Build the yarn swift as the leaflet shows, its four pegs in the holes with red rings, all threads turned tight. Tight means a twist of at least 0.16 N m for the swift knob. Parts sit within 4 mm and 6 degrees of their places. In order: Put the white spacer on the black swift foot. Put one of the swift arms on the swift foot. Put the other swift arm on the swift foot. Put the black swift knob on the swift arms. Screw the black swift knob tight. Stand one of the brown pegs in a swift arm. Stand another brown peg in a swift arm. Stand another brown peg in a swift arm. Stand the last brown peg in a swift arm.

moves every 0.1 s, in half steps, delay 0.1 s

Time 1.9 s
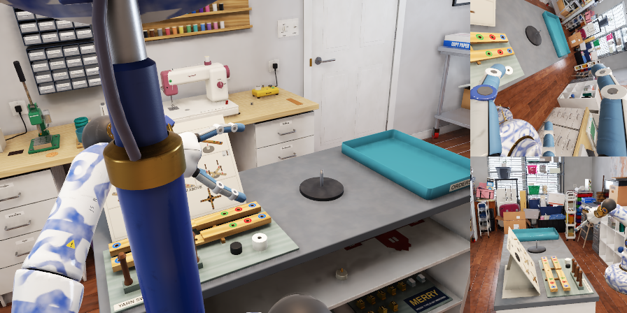C524 R490582422571549550570456444142t500418647i571541647m429541647e438598322

hold
R500498500t500506500i495497500m505497500
Rt500512500i490494500m510494500e506488493
R502498499t500511500i490494500m510494500
Rt500509499i491495499m509495499
Rt500506500i491495500m509495500
Rt500505500i490495500m510495500
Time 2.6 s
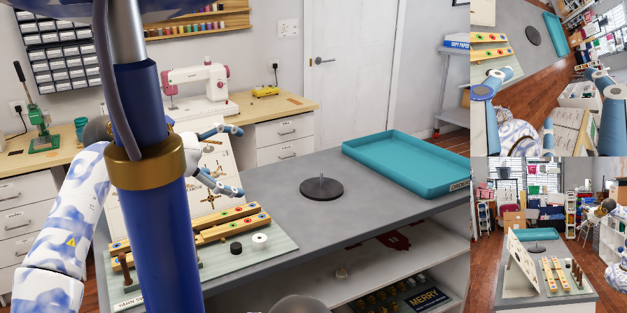C524 R490581421571549550570456445116t500433647i557533647m443533647e438596321

Rt500506500i490494500m510494500
Rt500507500i490494500m510494500
Rt500508500i490494500m510494500e495508509
Rt500508500i490494500m510494500e490518517
Rt500508500i490494500m510494500
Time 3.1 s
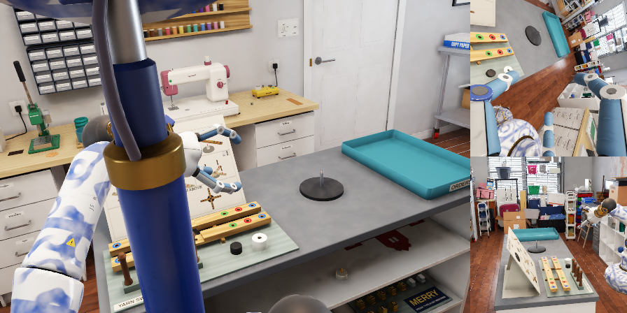C524 R490581421571549550570456444090t500442647i544525647m456525647e437598323

Rt500508500i491495500m509495500
R500500500t500509500i496497500m504497500
Rt500509500i497498500m503498500
Rt500507500
Rt500506499i490494498m510494498
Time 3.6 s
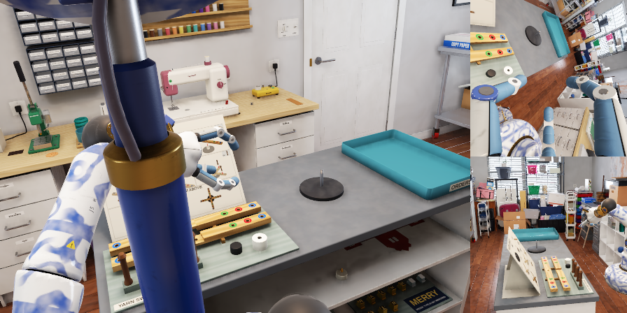C524 R490581422571549550570456444066t500456647i535520647m465520647e437599323

Rt500502500i499500500m501500500 B501498500
Rt500502500i498499500m502499500 B504490501
Rt500503500i504502500m496502500 B508480503
Rt500503500i502501500m498501500 B513469504
B517460505
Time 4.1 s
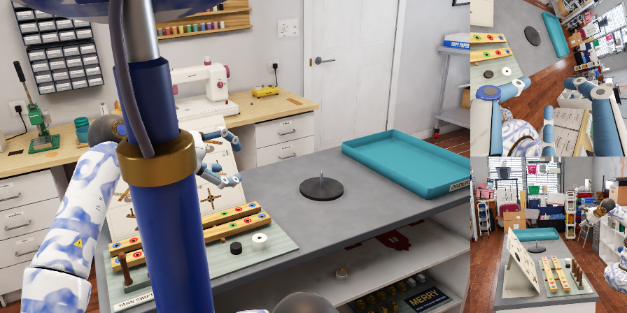C524 R494581424571549551571456445060t500460646i532518646m468518646e445599327

B520452506
B522446507
B524442507
B525439507
B525438508
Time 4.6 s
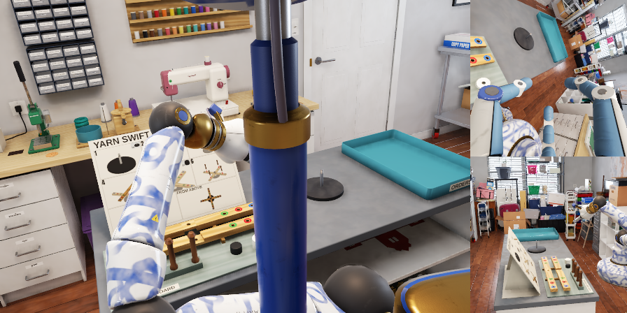C524 R519581438569549552572456446060t500461646i533519646m467519646e472599340

B525439508
B524443507
B522449506
B518455506
B515463505
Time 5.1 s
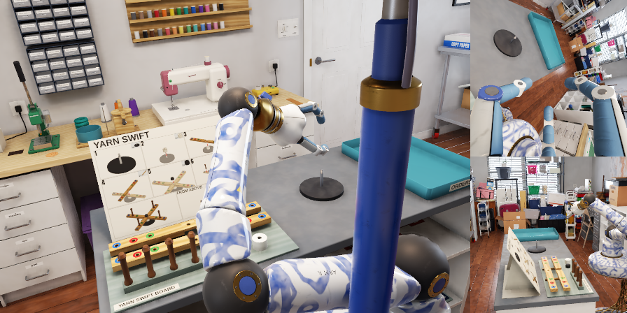C524 R545581455568549554573456448060t500461646i533519646m467519646e500599355

B511473503
B507484502
B502493501
hold
hold
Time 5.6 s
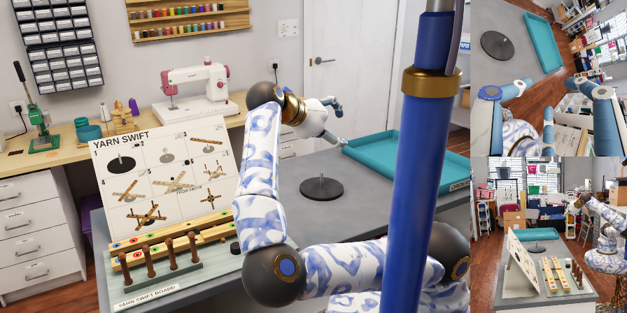C524 R553581460568549555574456449060t500461646i533519646m467519646e507599359

hold
hold
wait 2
R501500502
R504500505496496500500
R507502510491492500500
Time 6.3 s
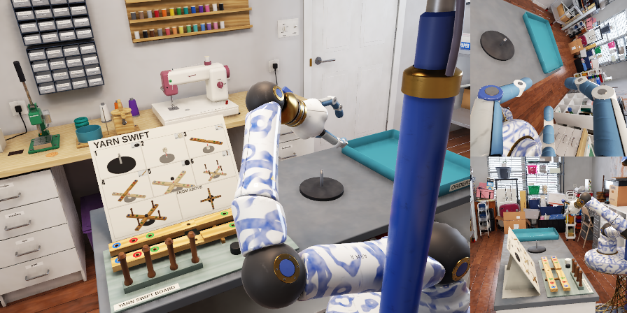C524 R553581460567550555574455451060t500461646i533519646m467519646e507598359

R511504515487490499500
R512506519481486497500
R516508521477482497500
R518510527473478499500
R518514531471474499500
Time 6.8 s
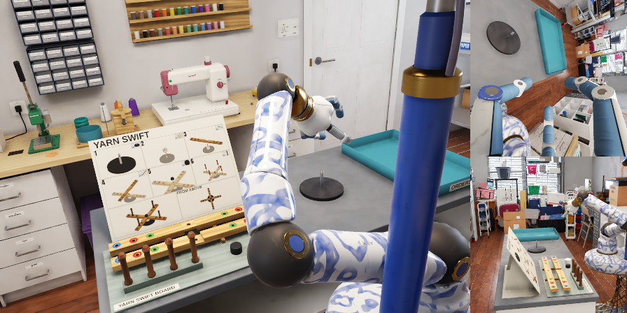C524 R557584467559561554580445474060t500461646i533519646m467519646e511586360

R518520536469468498500e530432513
R518524536469462498500
R517528539467458499500
R513534540465454500500
R509540542465448500500e566416530
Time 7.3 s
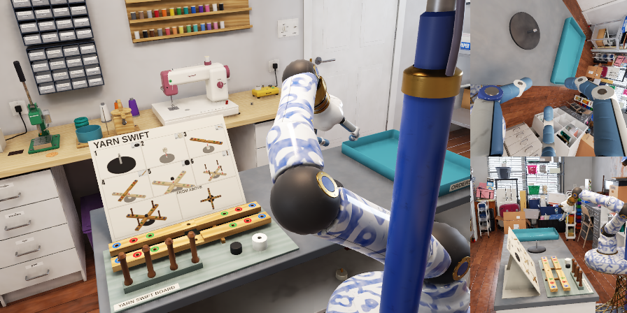C524 R561591476542575551581443517060t500461646i533519646m467519646e523565365

R503544542468442501500e572418534
R498546540470438502500e584418538
R491546534475434507500e598420540
R484526518479438518500e613428529
R488490488485460531500e614442507
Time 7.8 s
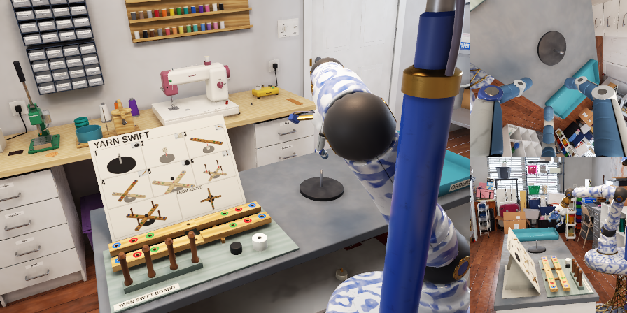C524 R558602485510589545558458570060t500461646i533519646m467519646e547544374

R497464464488486538500e601462487
R499464457487496536500e586474482
R490482463487488525500e576480489
R474504474491474510500e567484499
R453524481499460498500e560488507
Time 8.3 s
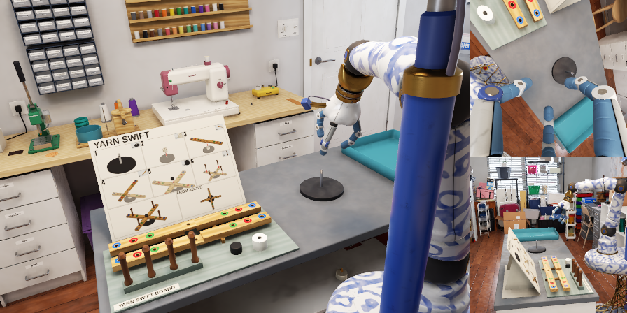C524 R554597475481592535553480583060t500461646i533519646m467519646e569537372

R441536484505452491500e553492512
R438540483506448489500e547492519
R435542480506448489500e539494525
R434542479506448489500e532494528
R434544474506450489500e524496531
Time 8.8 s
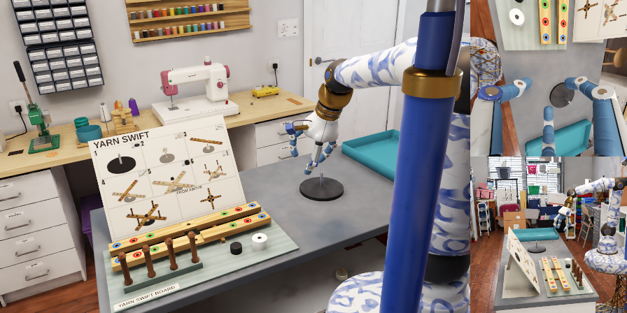C524 R537608471476593529507472596060t500461646i533519646m467519646e581535377

R436546469506450489500e518496531
R437546466507452491500e512496532
R441544465507454491500e505498531
R445542463507456491500e499500529
R448540461507458491500e496500526
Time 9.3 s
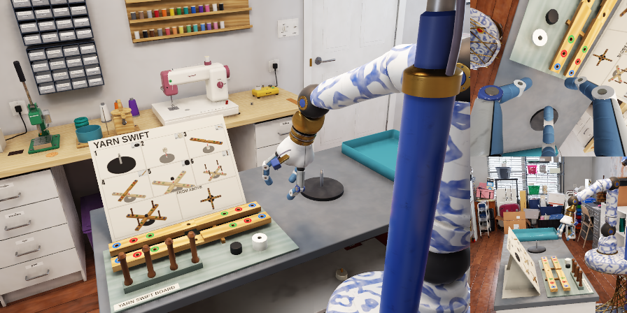C524 R520621461474594523463468587060t500461646i533519646m467519646e583534386

R453538462505460491500e492500523
R459536461505462491500e489500520
R464532463506466493500
R468528466507470495500
R474524470505474496500
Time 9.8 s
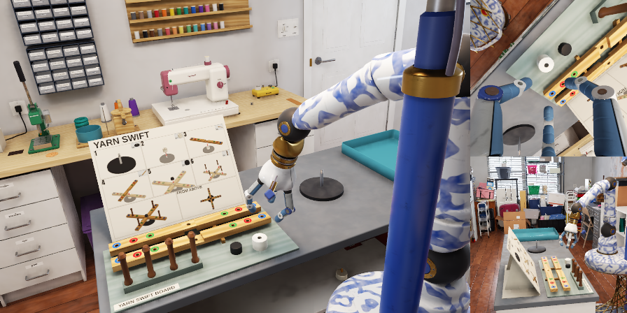C524 R509630451474595520434468568060t500461646i533519646m467519646e580534390

R477520473503478497500
R482516477503482497500
R488512483503486497500
R493508488501490497500
hold
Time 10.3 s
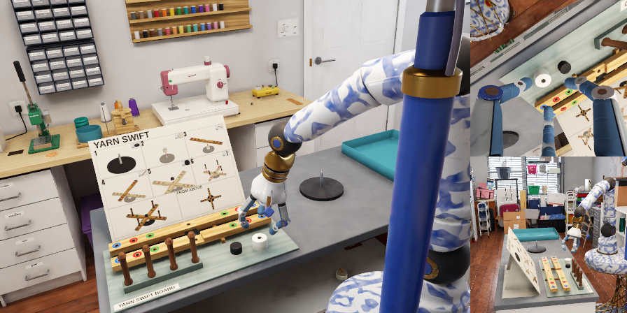C524 R505634446475595518423469556060t500461646i533519646m467519646e578534392

hold
R500500500
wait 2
R501518508499502498500t500504500i497499500m503499500
R501538517498504496500t500505499i494497499m506497499
R499554522496504495500t500502500i498499500m502499500
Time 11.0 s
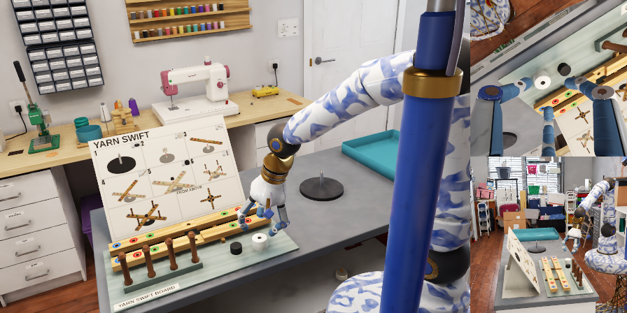C524 R505637447476595518424470557057t500463646i532518646m468518646e575534395

R500560520496504495500t500504499i495497499m505497499
R501554513498502496500t500500501i501501501m499501501
R501540506
R500520500
R500506500
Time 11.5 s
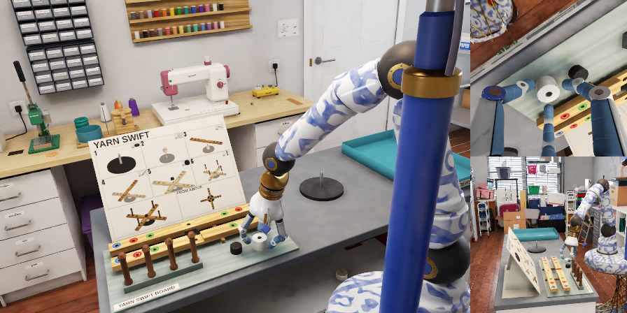C524 R505651450479596516424473559052t500465647i529517647m471517647e568537403

hold
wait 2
R502500499t500503500i497498500m503498500
R501500497t500505498i494496498m506496498
Rt500503500i498498500m502498500
Rt500505500i496497500m504497500
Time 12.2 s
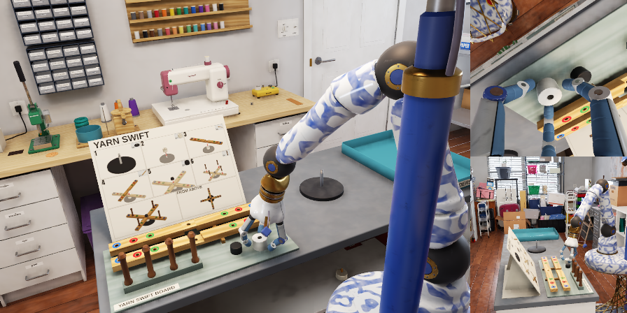C524 R505651450479596517424473559046t500469646i526515646m473515646e568537403

Ri497498501m503498501
Rt500505500i496498500m504498500
Rt500504499i495497498m505497498
Rt500512496i484491493m516491493
Rt500515493i480489490m520489490
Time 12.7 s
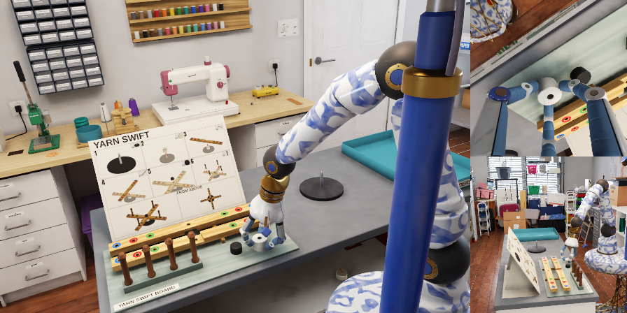C524 R505651450479596517424473559037t500474646i523513646m477513646e568537403

R500496500t500515494
R500474500t500514494
R501446502500502500500t500513495i482491492m518490492
R509418511500504500500
R520404526500508500500
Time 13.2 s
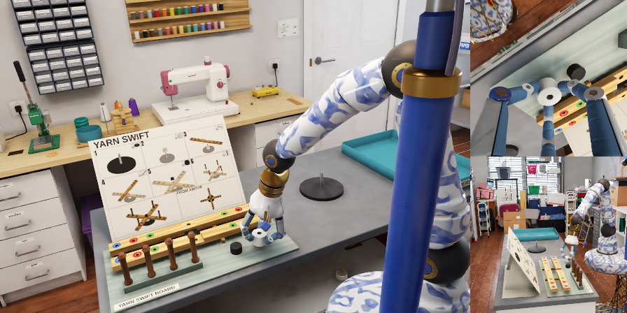C524 R505643450479596517424473560034t500475646i522512646m478512646e573535398

R544422557497516499500
R565452585497524499500
R576480600497530499500
R580492603497532499500
R580496605498532496500i483491492m517491492
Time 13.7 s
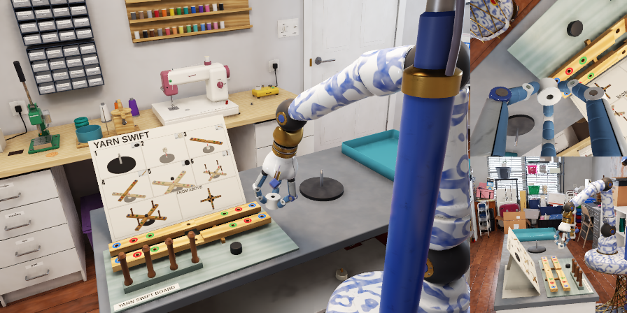C524 R520628470483597519437474574034t500475646i522512646m478512646e576535399

R581498607498532496500
R581498607499532498500
R581498607499530498500
R580498605499530498500
R578496604501532497500
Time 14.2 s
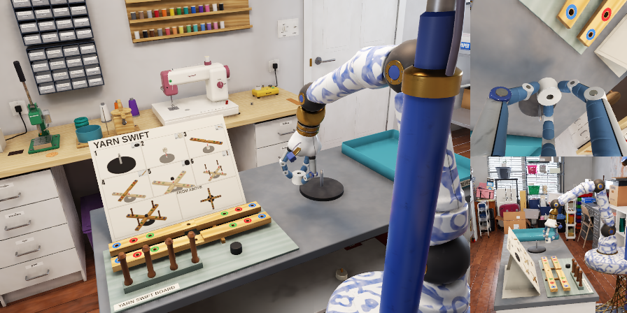C524 R543628498490597520461478589034t500475646i522512646m478512646e573539414

R576496600501530497500
R570500592499528498500
R551510567499520498500
R530520539501512497500
R511514515
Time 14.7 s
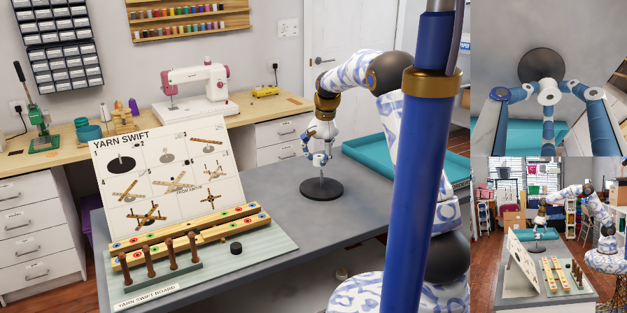C524 R561629521496598520483480596034t500475646i522512646m478512646e572546430

R502504506
hold
hold
R501508497501500502500
R503518497499500503500
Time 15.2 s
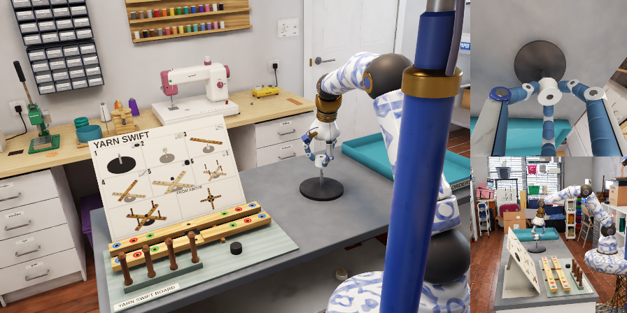C524 R561631522496598521483479596034t500475646i522512646m478512646e572546430

R503522497
R502524499
R500524500
R500524500
R499524498
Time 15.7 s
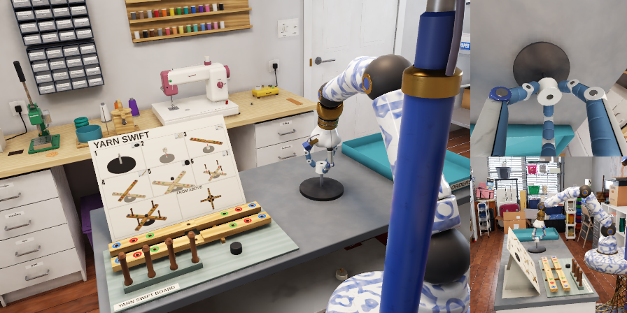C524 R562638521496598520483480596034t500475646i522512646m478512646e572547432

R499526498
R500534500
R500540500
R500540500
R500534500t500512495i483492493
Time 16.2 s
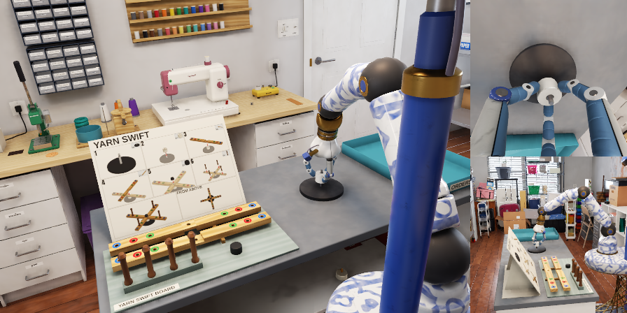C524 R561647521496598520483480596034t500475646i522512646m478512646e572549435

R502520499
hold
hold
R500500500
Rt500509497i487494495m513493495
Rt500503499i495498499m504498499
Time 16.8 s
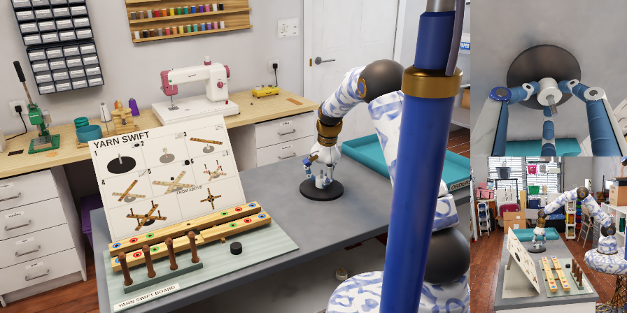C524 R562649521496598520483479596034t500475646i522512646m478512646e572550436

R500498500t500499500i501500500m499500500
R500496500t500499500i501501500m499501500
Rt500498500i501501500m499501500
R500496500t500498500i502501500m499501500
R500494500t500494500i505503500m495503500
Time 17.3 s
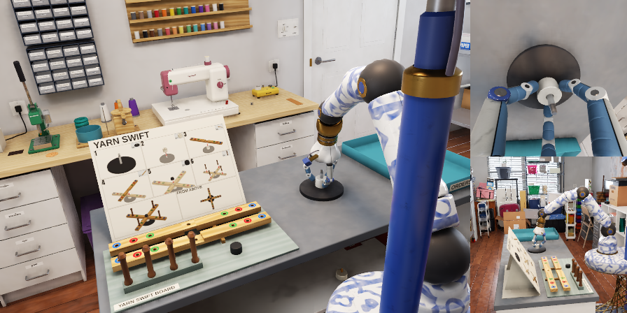C524 R562648521496598520483479596040t500472646i525514646m475514646e572550436

R500488500
R500482500t500498500i502501500m498501500
R500468500t500494500i505503500m495503500
R497450497t500493500i506504500m494504500
R484430489499498503500
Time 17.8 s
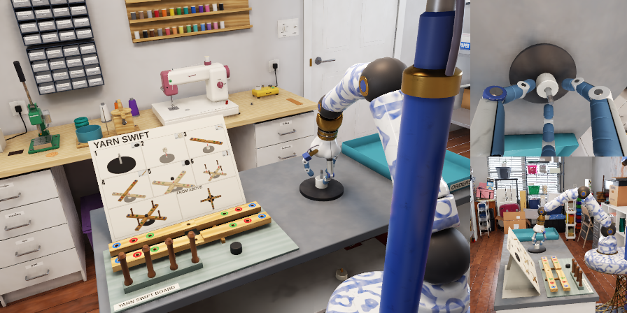C524 R561641521496598520483479596055t500464646i531518647m469518646e572548433

R466422478
R439446459500496504500
R412478442500494504500
R400496435500492504500
R397500434500492504500
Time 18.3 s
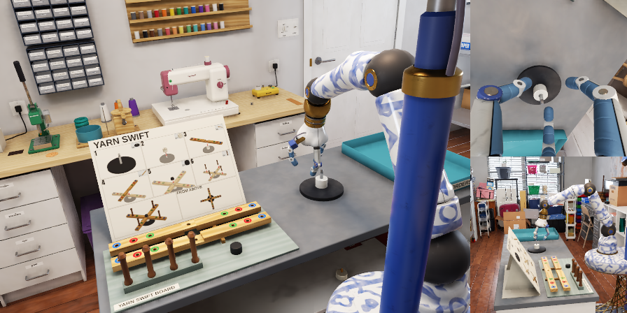C524 R540630508491598520479478595062t500461646i534520647m466520646e570542422

R399502433499492507500
R397502434499492507500
R398500435501492506500
R397500434498492505500
R399500433498494505500
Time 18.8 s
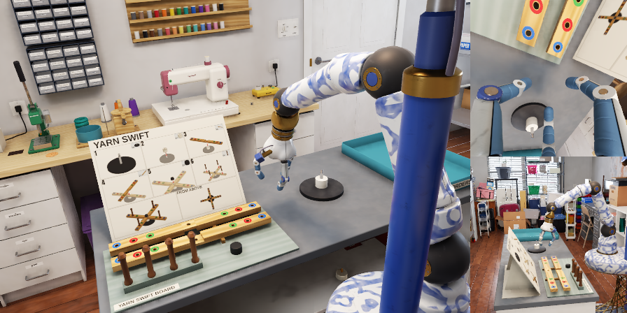C524 R512630490484597519474478594062t500461646i534520647m466520646e565540415

R400502435501492506500
R400502435501492506500
R399502433499492507500
R397502434499492507500
R398500435501492506500
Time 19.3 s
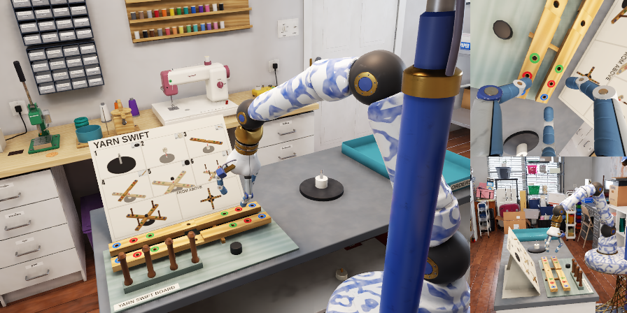C524 R484631472478596517469476592062t500461646i534520647m466520646e558541412

R404500439501494506500e458512490
R416504447501494506500e460512489
R443514464
R470524480499496503500
R488520492
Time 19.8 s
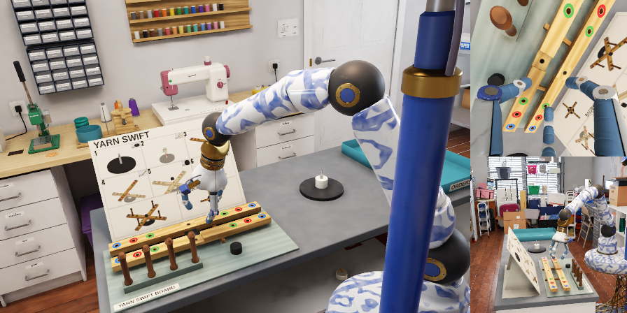C524 R468634462475595517466475591062t500461646i534520647m466520646e549545410

hold
hold
hold
R500504500497500493500
R498510501495502485500
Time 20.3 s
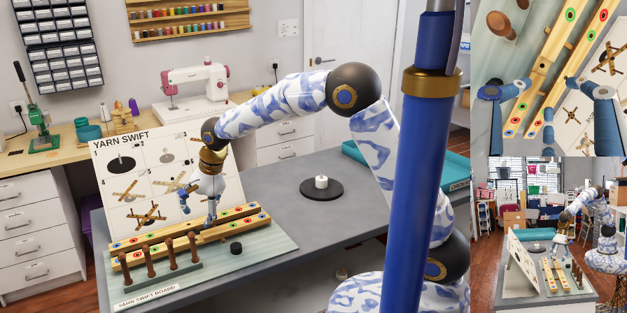C524 R468635461476596515465477591062t500461646i534520647m466520646e548545411

R496518502494502476500
R497520499493502473500
R497522499490502472500
R496524502490502472500
R496530502493502473500
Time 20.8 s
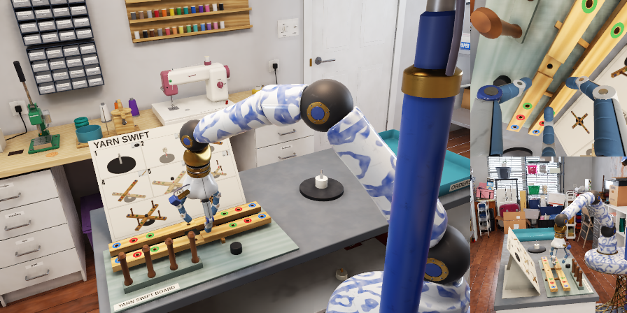C524 R468641461500600508463493593062t500461646i534520647m466520646e535555416

R497538499494500476500
R498540501496500486500
R498538501
R500524500
R502508499500500500500
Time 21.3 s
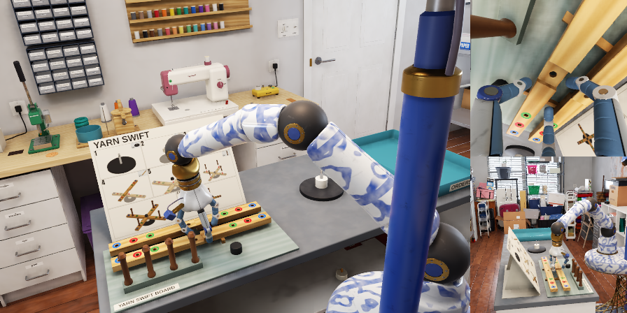C524 R468650461511599505463500593063t500461646i534520647m466520646e528563419

hold
R500498500
Rt500502500i498499500m502499500
R500500500i496498499m504498499
R501502502t500509498i488493497m512493497
Rt500503500i497498500m503498500
R500500500t500507501i495497501m505497501
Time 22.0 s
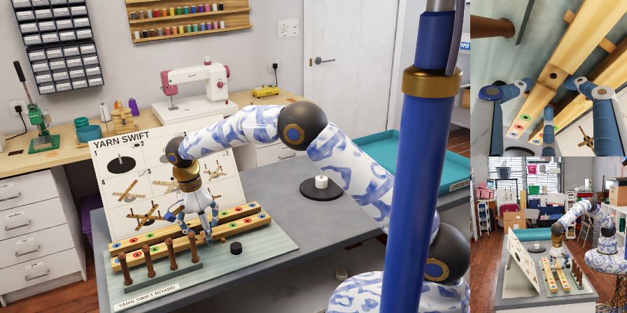C524 R468651461511599505463500593048t500466646i527516645m473516645e528563419

Rt500497501i494496502m506496502
Rt500508498i490494497m510494497
Rt500517494i479488490m520487490
R500496500t500525490i474484484m526484484
R500474500497500503500i480486487m521485486
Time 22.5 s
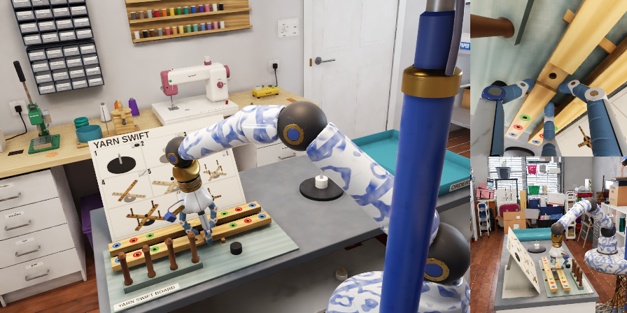C524 R468651461511599505463500593034t500467646i516513643m483514644e528563419

R505448502494502507500t500529488i483484488m516485489
R523424514491502508500i488482490m508486494
R542414527489504509500m506485495
R573434547492506508500t500528488i490481490m505484495
R596466561495506504500
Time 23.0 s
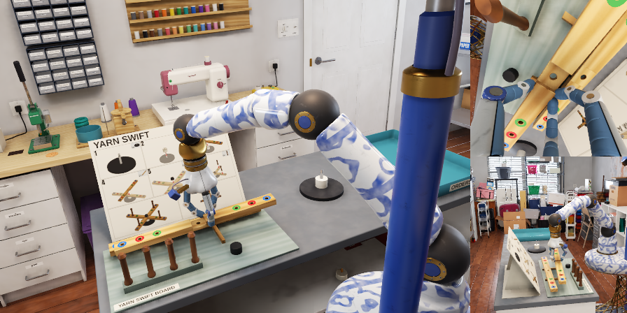C524 R474634465504600498465503594027t500467646i510514642m492513640e539555421

R608488569498508501500i491480490m504483494
R612496571500510500500
R611496570500508500500i492479490m503483495
R609496570499508498500
R609498570499508498500m502483496
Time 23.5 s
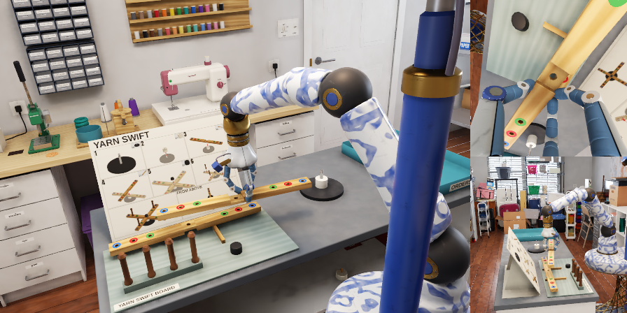C524 R503632484503600497472504596027t500467646i510513642m492512641e553549425

R609498570500508500500t500529488i493479491m501483496
R611496570500508500500
R611496570500510500500i494478491m500482496
R609496570500508500500
R607496571502508499500
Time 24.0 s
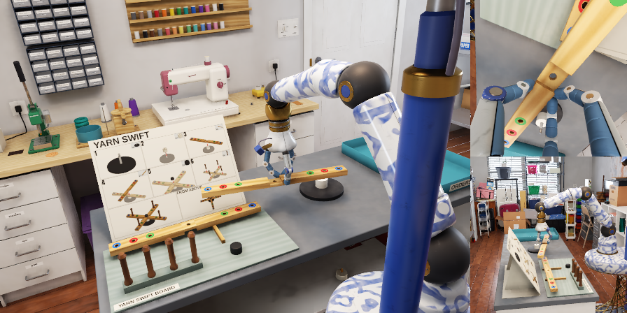C524 R533631503503600496480504598026t500466647i510513642m491512641e562550432

R609498570501508497500t500530487i495477491m499483496
R608498569500508500500
R603500566500508500500i496477491m498483497
R594502560502508499500
R567510543i497477491m497482497
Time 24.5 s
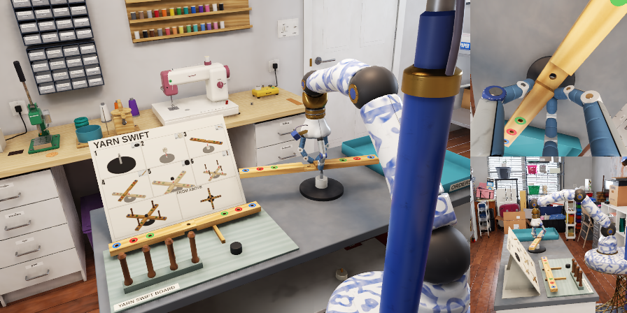C524 R564632522503600496487504599027t500466647i510512642m491511642e571556444

R539518525500502500500
R516514511500502500500
Ri497477492m496482497
hold
hold
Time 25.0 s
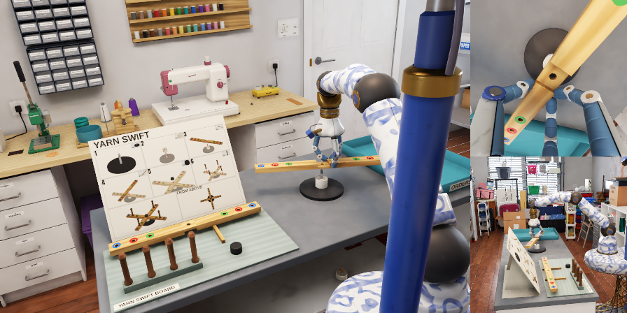C524 R569634526503600496489504599027t500466647i510512642m490511642e573559447

hold
hold
R499498498500496500500
R497500499502494499500
R497502499502492499500
R497502499500492500500
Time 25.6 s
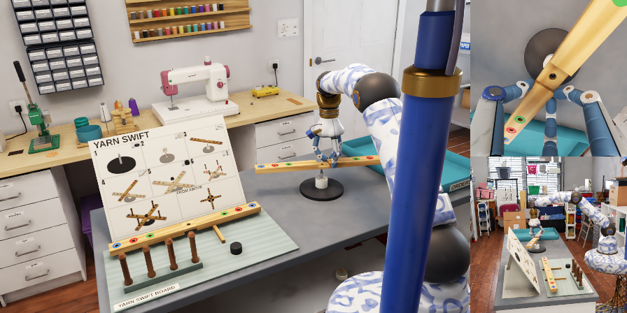C524 R569635526504600497486503599027t500466647i509512642m490511642e573559447

R497502499500494500500
R497502499500494500500
R497506499502494499500
R499512498502496499500
R499516498500498500500
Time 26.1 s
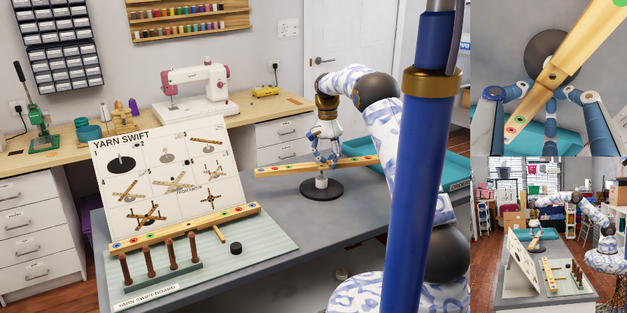C524 R568636526504600498480503598027t500466647i509512642m490511642e572558446

R500520500
R502522499
R502522499t500531486i498478493
R500520500
R500518500
